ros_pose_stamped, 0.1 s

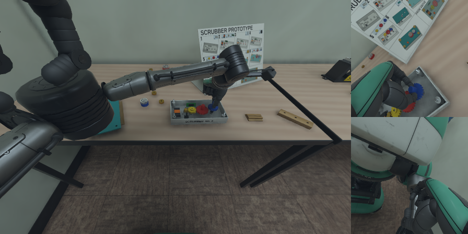R 318 106 314, -1 0 -100, -91 41 1, 10, tips 18 29 106, 17 65 108, 6 43 74, -10 40 66, -22 39 60. L 623 -159 63, 0 0 -100, -100 9 0, 6, tips 15 -30 124, 16 -56 126, 7 -45 63, -10 -43 56, -22 -42 51. Base. Head 0 26. Camera 244 0 370, 69 0 -72, 0 -100 0
right_pose: {position: {x: 0.3178, y: 0.1059, z: 0.3141}, orientation: {x: 0.542, y: -0.840, z: -0.003, w: 0.003}}
right_gripper: {position: 0.0100}
right_thumb: {thumb_x: 0.0177, thumb_y: 0.0291, thumb_z: 0.1064}
right_index: {index_x: 0.0174, index_y: 0.0650, index_z: 0.1079}
right_middle: {middle_x: 0.0065, middle_y: 0.0431, middle_z: 0.0738}
right_ring: {ring_x: -0.0097, ring_y: 0.0402, ring_z: 0.0657}
right_little: {little_x: -0.0217, little_y: 0.0387, little_z: 0.0595}
left_pose: {position: {x: 0.6234, y: -0.1592, z: 0.0632}, orientation: {x: 0.674, y: -0.738, z: -0.002, w: 0.001}}
left_gripper: {position: 0.0056}
left_thumb: {thumb_x: 0.0151, thumb_y: -0.0302, thumb_z: 0.1245}
left_index: {index_x: 0.0160, index_y: -0.0564, index_z: 0.1259}
left_middle: {middle_x: 0.0067, middle_y: -0.0453, middle_z: 0.0626}
left_ring: {ring_x: -0.0105, ring_y: -0.0434, ring_z: 0.0556}
left_little: {little_x: -0.0221, little_y: -0.0417, little_z: 0.0511}
base: {forward: 0.0000, left: 0.0000, turn_left: 0.000}
head: {pan: 0.000, tilt: 0.448}

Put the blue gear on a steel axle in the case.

right_thumb: {thumb_x: 0.0176, thumb_y: 0.0295, thumb_z: 0.1064}
right_index: {index_x: 0.0173, index_y: 0.0648, index_z: 0.1078}
right_middle: {middle_x: 0.0064, middle_y: 0.0432, middle_z: 0.0734}
right_ring: {ring_x: -0.0100, ring_y: 0.0407, ring_z: 0.0656}
right_little: {little_x: -0.0215, little_y: 0.0387, little_z: 0.0595}
left_pose: {position: {x: 0.6250, y: -0.1608, z: 0.0616}, orientation: {x: 0.675, y: -0.738, z: -0.002, w: 0.001}}
left_gripper: {position: 0.0000}
left_thumb: {thumb_x: 0.0171, thumb_y: -0.0402, thumb_z: 0.1215}
left_index: {index_x: 0.0170, index_y: -0.0474, index_z: 0.1229}
left_middle: {middle_x: 0.0066, middle_y: -0.0453, middle_z: 0.0632}
left_ring: {ring_x: -0.0107, ring_y: -0.0437, ring_z: 0.0553}
left_little: {little_x: -0.0214, little_y: -0.0409, little_z: 0.0519}
base: {forward: -0.0001, left: 0.0000, turn_left: 0.000}
